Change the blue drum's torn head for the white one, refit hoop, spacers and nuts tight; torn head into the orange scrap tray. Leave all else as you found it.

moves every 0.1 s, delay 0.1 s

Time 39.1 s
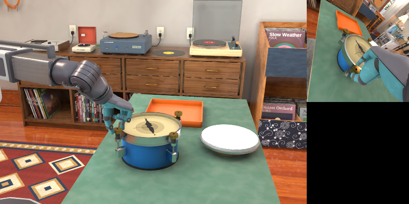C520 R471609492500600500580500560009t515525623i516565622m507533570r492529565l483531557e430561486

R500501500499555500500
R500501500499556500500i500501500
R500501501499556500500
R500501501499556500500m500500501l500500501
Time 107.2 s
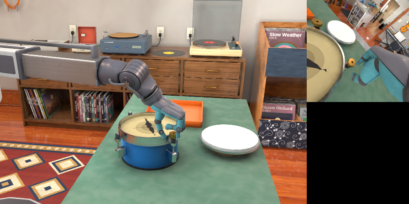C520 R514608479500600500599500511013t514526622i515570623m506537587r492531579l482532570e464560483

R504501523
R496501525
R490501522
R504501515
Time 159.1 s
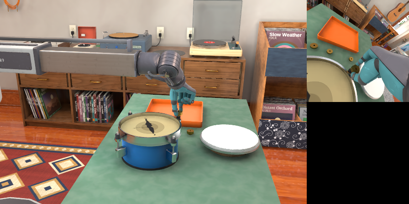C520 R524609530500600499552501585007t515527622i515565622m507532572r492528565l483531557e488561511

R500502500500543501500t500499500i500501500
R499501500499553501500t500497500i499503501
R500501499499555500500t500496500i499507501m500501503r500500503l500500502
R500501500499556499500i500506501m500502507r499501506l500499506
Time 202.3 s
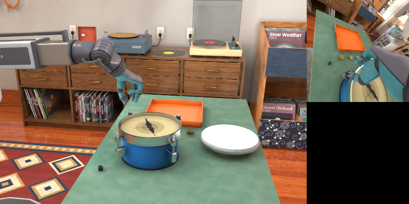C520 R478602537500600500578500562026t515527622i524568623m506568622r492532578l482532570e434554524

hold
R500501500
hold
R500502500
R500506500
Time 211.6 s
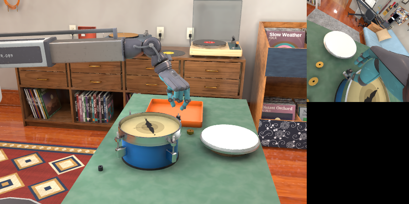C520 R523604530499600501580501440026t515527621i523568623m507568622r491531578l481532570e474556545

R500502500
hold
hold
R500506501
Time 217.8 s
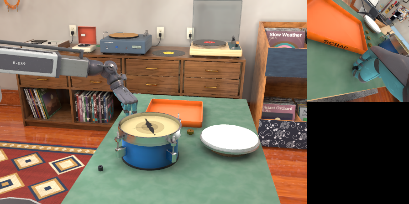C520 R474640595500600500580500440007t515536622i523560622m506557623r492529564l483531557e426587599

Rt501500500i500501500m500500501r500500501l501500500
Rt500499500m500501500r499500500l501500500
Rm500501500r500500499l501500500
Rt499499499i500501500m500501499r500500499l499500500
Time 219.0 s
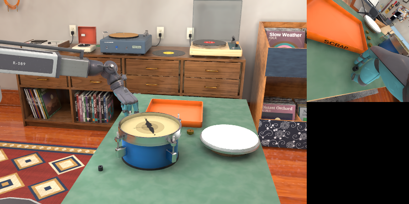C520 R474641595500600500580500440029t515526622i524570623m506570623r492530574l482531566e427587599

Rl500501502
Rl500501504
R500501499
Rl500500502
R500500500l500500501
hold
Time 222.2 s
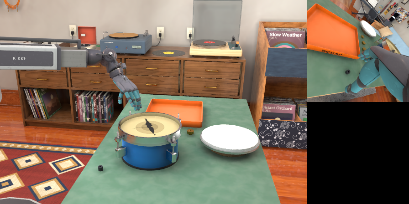C520 R474626595500600500580500440093t515490622i522603619m504605623r488605620l471602598e426576599

hold
hold
R500501500
B499501500
B496506500
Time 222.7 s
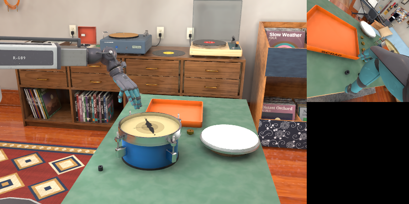C520 R474625595500600500580500440093t515490622i522603619m504605623r488605620l471602598e426574599

B489516500
B482527500
B477534500
B476535500
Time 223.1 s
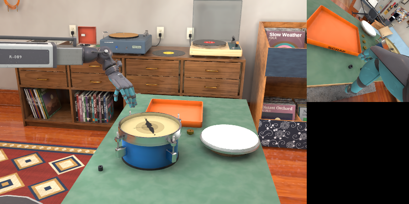C520 R466625602500600500580500440093t515490622i522603619m504605623r488605620l471602598e420574604

B477533499
B482526499
B489516500
hold
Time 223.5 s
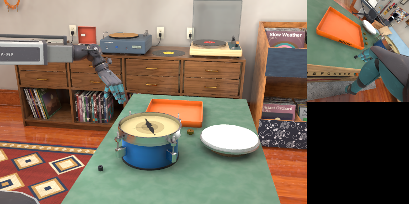C520 R454625612500600500580499440093t515490622i522603619m504605623r488605620l471602598e408574615

hold
hold
hold
hold
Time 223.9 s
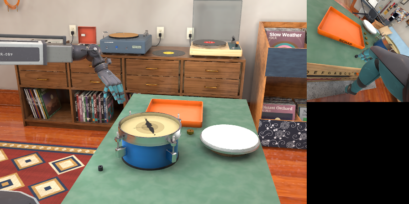C520 R454625612500600500580500440093t515490622i522603619m504605623r488605620l471602598e407574616

hold
R500492500t500501500i500499500m500498500r500499500l500499500
R501481500t500505500i500496501m500495500r500496500l500497502
R501469500t500508500i499493502m500491500r500492500l501494503
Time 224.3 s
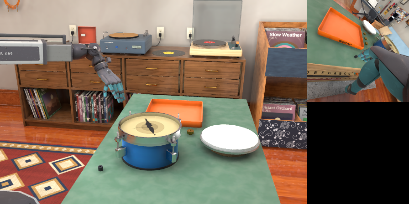C520 R454622612500600500580500440093t515490622i522602619m504604623r488605620l471601599e407573616

R501461498t500511500i499491503m500489500r500490499l501493504
R502454489499497497500t500511500m500489500r500490499l501494503
R503452477498494494500t500511500i500494502m500489500r500490499l500494503
R505456464498492492500t500511500i500493501m500489500r500490500l500493503
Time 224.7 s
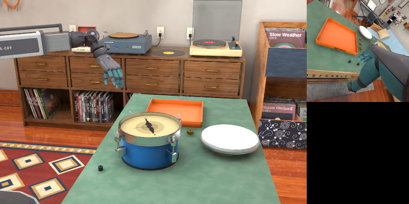C520 R455604609503600499581497442075t515502622i521593622m504592623r488593619l472594602e406560615

R507461456498491491500t500509500i500491501m500489500r500489500l500491503
R507466450497491491500t500507500i500489501m500488500r500489500l500490503
R507470447497491490500t500506500i500489500m500488500r500489500l500490503
R507474446497490489500t500505500i500489500m500488500r500489500l500490502
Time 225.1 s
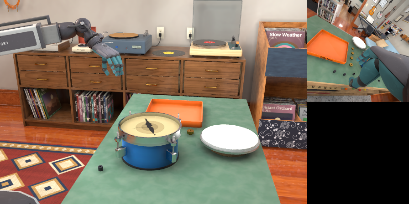C520 R458587590516599497587485453053t515513622i521583623m504578623r488580619l472583606e401548598

R508477445497490489500t500505500i500492500m500489500r500488500l500490501
R508479443497490489500t500506500i500492500m500495500r500493500l501490501
R508482442497490489500t500507500i500494500m500496500r500496500l500496500
R508486441497489488500t500508500i500492500r500497500l500495500
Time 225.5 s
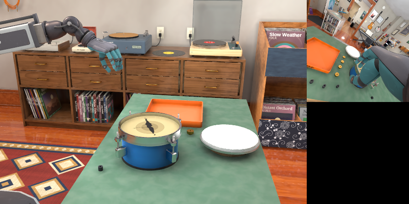C520 R462577566531595497590469468035t515519622i521572623m504567623r488568619l472571608e396544576

R508490441497489488500
R508497440496490489500t500505500
R508504440496490489500t500502500i500498500
R508515443497490489500t500506498i500496499m500498499
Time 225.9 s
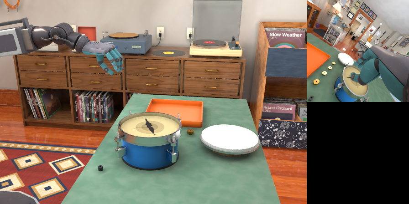C520 R466573541547589499587454484024t516526622i521565623m504565623r488565619l472568608e393546551

R507526447497490489500t499503500i501500500m499500500
R506539456497491490500i500501500m500501500
R504548467497492491500m500501500
R502550480498493492500i500501500
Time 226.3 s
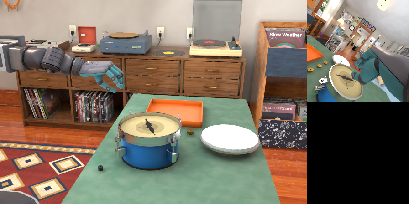C520 R469585520559581503581441498020t515530622i521565623m504565623r488565619l472567608e394560528

R501546489498494493500
R501538495498495495500
R501529498499496497500
R500517500
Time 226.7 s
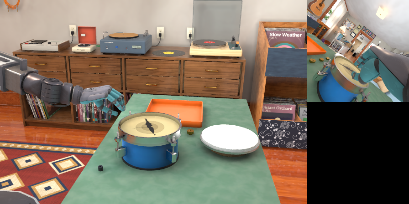C520 R469603515566575506575434506021t515530622i521565623m504565622r488565619l472567608e394580519

hold
hold
hold
hold
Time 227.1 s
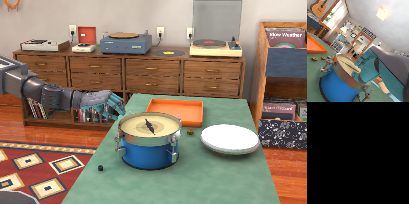C520 R469605515566575507574433507021t515530622i521565623m504565622r488565619l472567608e394583518

hold
R501507500
R502512500
R502517500499500499500
R501519500
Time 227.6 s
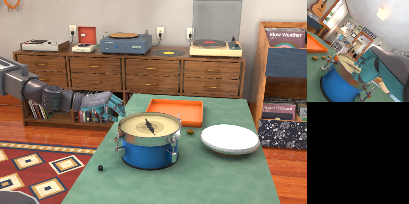C520 R470608515566575507574433507021t515530622i521565623m504565622r488565619l472567608e394585518

R501517500
R501513500
R500508500
hold
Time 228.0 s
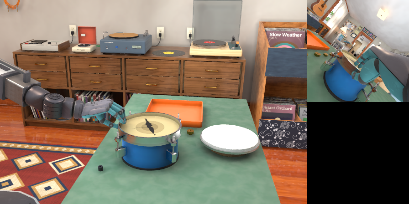C520 R470614515567574506574433508021t515530622i521565623m504565622r488565619l472567608e395591518

hold
Rt500503499i500499500m500499500r500499500l500498500
Rt500506499i500496499m500496500r500496500l500495500
Rt500506500
Ri500496499m500496500r500496500l501495500
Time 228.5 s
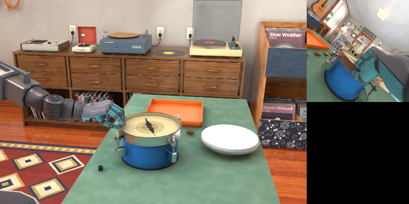C520 R470615515567574506574433508016t515533622i521563622m504563622r488563619l472564608e395591518

Rt500498500i500499500m500496500r500495500l501495500
Ri500505501m500496501l500495500
Rm500496501r500495500l500495499
Rm500495500r500495500l500494499
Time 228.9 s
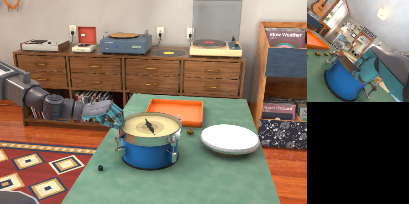C520 R470615515567574506574433508014t515532622i521564623m504558623r488558619l472559608e395591518

Rm500494500r500495500
Rt502513496i500493499m500496498r500499500l500501500
Rt505536482i499479494m501490495r500497498
Rt510551462i499467487m501485490r500498499
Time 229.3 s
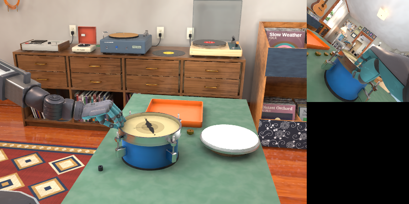C520 R470615515567574506574433508009t515535621i521563623m504554623r488555620l472555607e395591518

Rt510549457i499468484m502481488r501490496
Rt510549457i499467484m501479487r502489495
R501500501t510548458r502488494l500498500
Rl501500500
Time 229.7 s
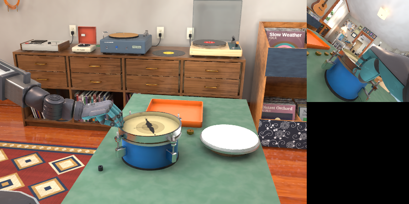C520 R470615515566575506574433508002t516539620i520559622m504553622r488554619l472557607e395591518

R501501501500500499500m501481489r501491496
R501500501t509548457i499470485l501499500
R501499501
R501498501
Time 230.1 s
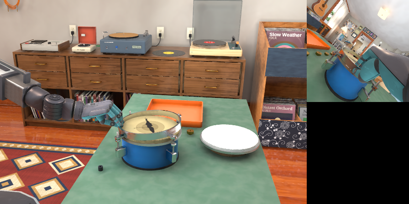C520 R470615515566575507574434508001t516539620i521558622m505552622r489553618l473557607e395591518

R501497501l500498500
R501495501l500497499
R501493501
R501492501
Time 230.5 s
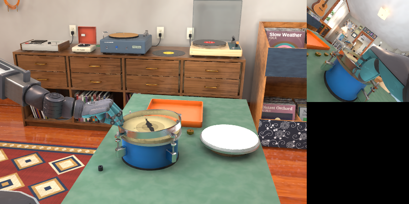C520 R470613515566575507574434508001t516539620i521558622m505552622r489553618l473556607e395590518

R501491501l499500500
R500490500l500501500
R500489500
R500488500
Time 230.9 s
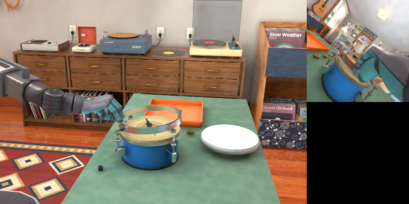C520 R470609515566575507574434508001t517539620i521558622m505552622r489553618l473556607e395587518

R501488500
R500488500
R500488501t508548458m501483489r500495498
R500489501l500501500
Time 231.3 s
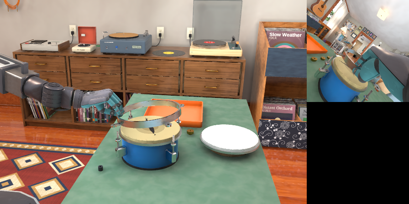C520 R470604515566575507574434508000t517539620i521558622m505551622r489550617l473557607e395583518

R500492500
R500494500
R500497500500500498500
hold
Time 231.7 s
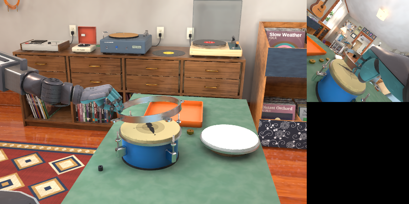C520 R470600515566575507574433508000t517540620i521559622m504551622r488550618l473558607e394579518

Rt507547459i499469484l500501500
hold
R500499500
R500496499
R500492497
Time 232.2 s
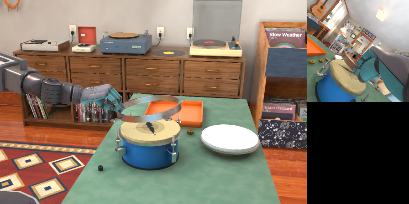C520 R470600515567574507574433507000t517540620i520558622m504551622r488550618l473559607e394579518

R499487494
R498485490500500500500
R496483484500501500500
R495481479500501500500
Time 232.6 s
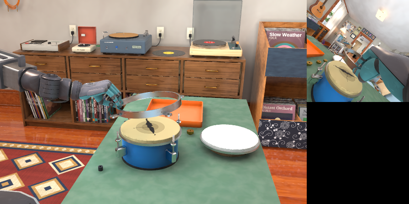C520 R469595513566575507574433507000t517540620i520558622m504551622r488550618l473559607e394575516

R494481474500501501500t506547460l499501500
R493481468501501501500
R492484462501502501500
R491488456501502501500
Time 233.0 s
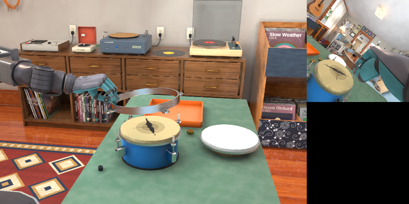C520 R467587502564576507576435506000t517540620i520558622m504551622r488550618l473559607e393567507

R490496454501502501500
R489502453501502502500
R489511454501502502500
R490519456500503502500
